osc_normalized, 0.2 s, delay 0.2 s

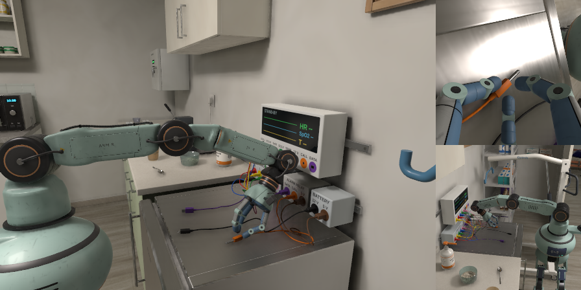R -195 -531 35, -16 66 -74, 76 55 33, 21, tips 0 -19 146, 16 9 146, -16 10 146. Base. Camera -850 -195 483, 90 -36 -24, -37 -93 0

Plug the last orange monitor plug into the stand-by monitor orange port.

[-0.001, -0.007, -0.021, 0.000, 0.000, 0.000, 0.81, 0.000, -0.007, 0.015, 0.017, 0.003, 0.025, -0.013, 0.006, 0.022, 0.000, 0.000, 0.000]
